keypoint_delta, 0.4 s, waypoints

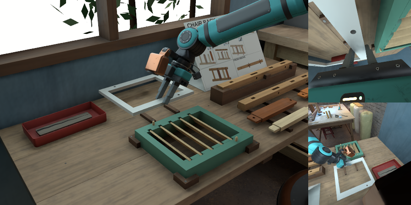R 22 499 983, -47 80 -38, 59 -3 -81, 31. Camera 575, -1 46 89, 100 2 0

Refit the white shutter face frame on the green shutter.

R550469413516498481479502531
